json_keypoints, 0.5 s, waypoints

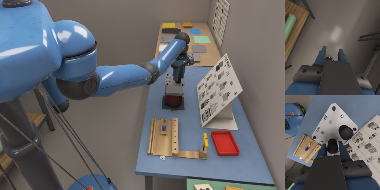R 705 -35 1033, -1 0 -100, 100 8 -1, 41. L 243 522 1004, 21 39 -90, 88 -47 0, 41. Base. Camera -71 -723 1650, 48 65 -59, 79 -61 -3
{"right": {"points": [705.3, -34.3, 1153.2, 674.5, -37.0, 1033.3, 734.8, -32.2, 1033.0]}, "left": {"points": [218.5, 475.2, 1111.5, 269.9, 507.6, 1003.7, 216.3, 536.1, 1003.8]}, "base": [0.0, 0.0, 0.000]}

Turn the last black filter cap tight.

{"right": {"points": [705.3, -34.0, 1152.9, 694.9, -37.2, 1032.9, 714.6, -31.7, 1032.8]}, "left": {"points": [218.3, 475.0, 1111.6, 269.8, 507.5, 1003.8, 216.1, 535.9, 1003.9]}}
